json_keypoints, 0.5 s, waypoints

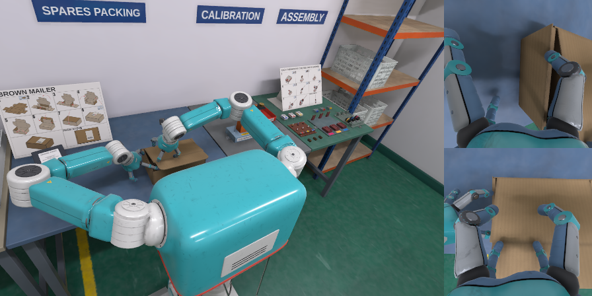R 453 37 939, 49 -1 -87, -63 -70 -35, 85, tips 0 -49 123, 49 0 123, 0 49 123, -49 0 123. L 499 138 838, 36 -44 -82, 66 -51 56, 107, tips 0 61 123, 96 0 108, 0 -59 123, -97 0 107. Base. Camera -345 338 1663, 62 -47 -63, -51 -85 14
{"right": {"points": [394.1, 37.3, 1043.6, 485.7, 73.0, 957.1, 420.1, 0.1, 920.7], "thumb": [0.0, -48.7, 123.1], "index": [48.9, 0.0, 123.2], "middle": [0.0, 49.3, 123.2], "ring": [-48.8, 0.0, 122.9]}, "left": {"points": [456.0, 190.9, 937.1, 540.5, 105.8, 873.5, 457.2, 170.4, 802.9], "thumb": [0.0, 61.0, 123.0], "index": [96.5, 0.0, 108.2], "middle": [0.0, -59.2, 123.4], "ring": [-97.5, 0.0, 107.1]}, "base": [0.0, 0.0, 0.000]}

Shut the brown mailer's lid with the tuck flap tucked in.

{"right": {"points": [440.1, 35.5, 1042.8, 512.6, 71.5, 940.0, 441.7, -0.9, 917.2], "thumb": [0.0, -48.8, 123.1], "index": [49.2, 0.0, 123.2], "middle": [0.0, 47.6, 122.9], "ring": [-49.2, 0.0, 123.0]}, "left": {"points": [457.2, 189.9, 936.2, 535.7, 109.4, 866.7, 461.8, 165.8, 806.3], "thumb": [0.0, 52.5, 124.1], "index": [96.4, 0.0, 108.2], "middle": [0.0, -59.7, 123.5], "ring": [-97.4, 0.0, 108.2]}}
